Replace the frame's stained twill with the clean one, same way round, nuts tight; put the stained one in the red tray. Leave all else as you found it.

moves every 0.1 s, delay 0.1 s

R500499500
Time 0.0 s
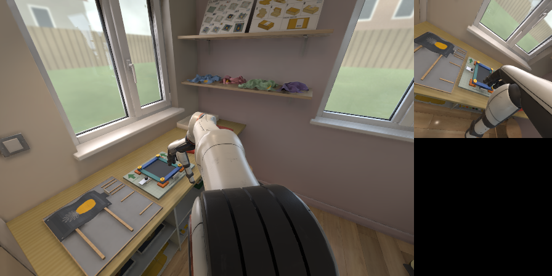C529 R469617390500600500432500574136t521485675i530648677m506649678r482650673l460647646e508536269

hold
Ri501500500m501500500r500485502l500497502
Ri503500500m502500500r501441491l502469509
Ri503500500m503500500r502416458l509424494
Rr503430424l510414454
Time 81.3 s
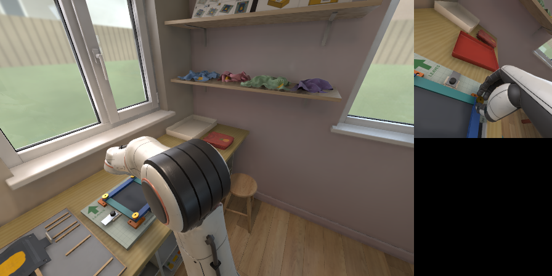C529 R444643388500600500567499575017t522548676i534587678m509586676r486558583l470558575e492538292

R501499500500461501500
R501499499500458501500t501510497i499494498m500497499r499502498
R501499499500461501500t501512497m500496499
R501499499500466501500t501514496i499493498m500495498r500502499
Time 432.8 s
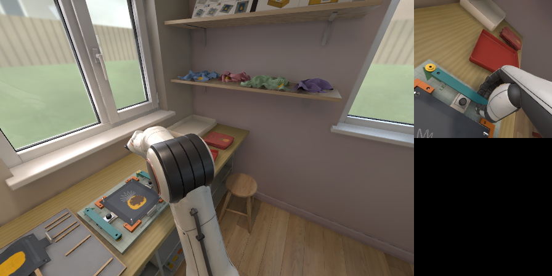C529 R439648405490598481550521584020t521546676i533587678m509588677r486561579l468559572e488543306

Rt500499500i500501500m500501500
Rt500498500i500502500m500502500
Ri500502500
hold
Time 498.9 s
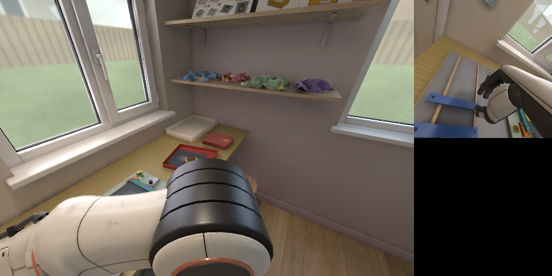C529 R372634292495600501430495571032t521540677i534593678m509593678r486557594l470556585e498536276

R488517480497484500500
R494526490497487500500
R498528498498490500500
R500522500498494501500
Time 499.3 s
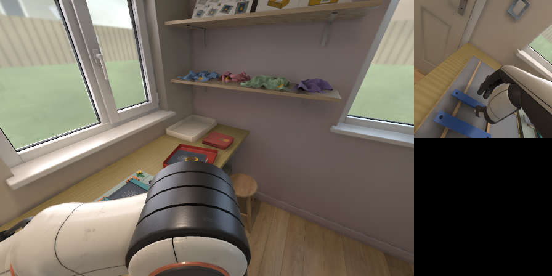C529 R367642284497600498416498554032t522540677i534593678m509593678r486557594l470556585e493536276

R501511501498498501500
hold
R501499501
hold
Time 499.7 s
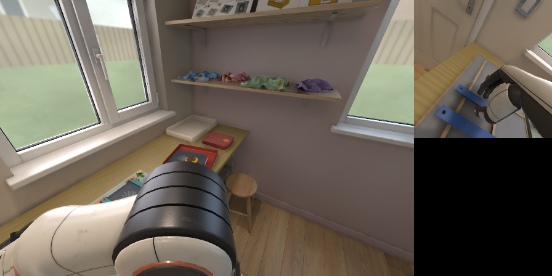C529 R367646284496600496414499551032t522540677i534593678m509593678r486557594l470556585e493536276

hold
R500509503
R499516505
R500513504
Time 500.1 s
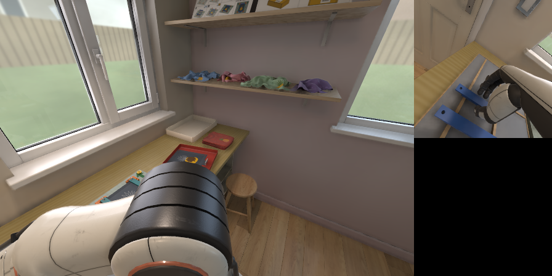C529 R367650285496600496414499551032t522540677i534593678m509593678r486557594l470556585e490537276

hold
R501499501
hold
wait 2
Rt500506500i500494500m500495500
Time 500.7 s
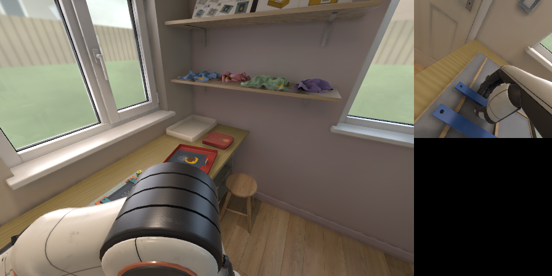C529 R367651285496600496414499551032t522540677i534593678m509593678r486557594l470556585e490537276

hold
Rt500506500i500494500m500495500
Rt500501500i500498500m500495500
Rt500505499i499497499m500498499
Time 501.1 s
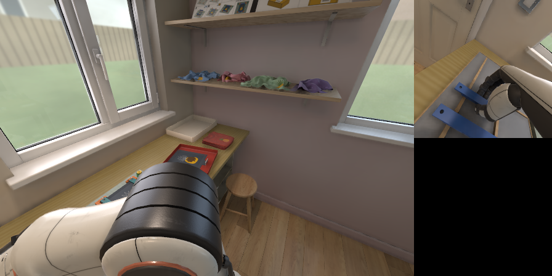C529 R367651285496600496414499551023t522544677i534587679m509588679r486557594l470556585e490537276

Rt501513496i499493498m500495497r500500497l500500497
Rt502522493i498490497m500492496r500500496l501500496
Rt502524492i498489496m499490496r500500496
Ri498488496m499489496r500500496l501501496
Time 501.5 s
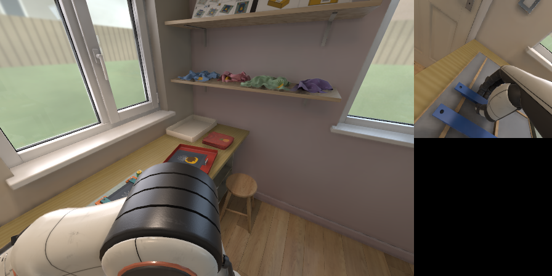C529 R367651285496600496414499551020t522546676i534587678m509587678r486557590l470556582e490537276

Rt502522493i498487496r500500496
Rr500501496l501501497
Rr500501496l500501497
R501494500
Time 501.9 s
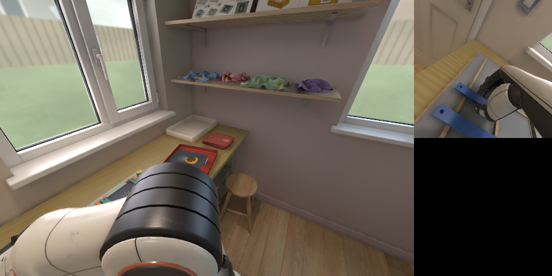C529 R367651285496600496414499551019t521546676i533587678m509587678r486558585l470557577e490537276

R501487500r500501496l500501497
R501477503
R502468506r499501497l500501497
R504470519
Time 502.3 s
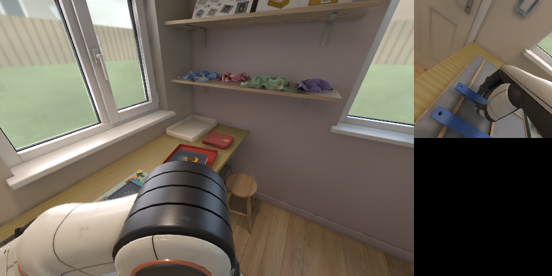C529 R367642286496600496414498551019t521546676i533587678m509587678r486559581l470558574e495536276

R508483537501499500500r499502498l500501498
R511494550
R512499554501500499500
R511499554
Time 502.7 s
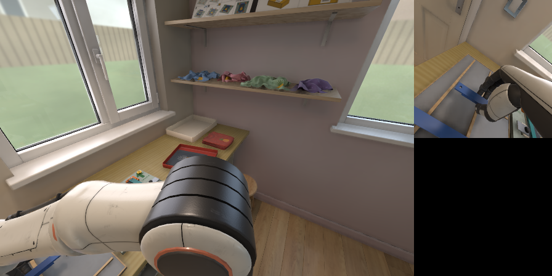C529 R370638303496600497414498550019t521546676i533587678m509587678r485560580l469559572e498536277

R512499553
R513499553501501500500
R512499554502501500500
R512499554
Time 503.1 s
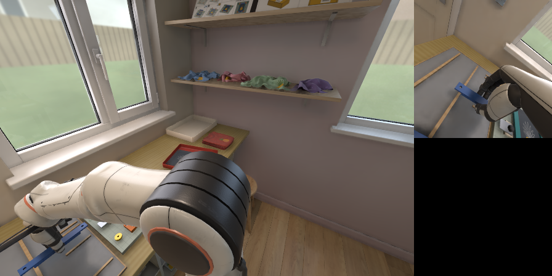C529 R375638326497600497414499551019t521546676i533587678m509587678r485560580l469559572e497536280

R512499553
R512499554502500499500
R512500554
R513499553
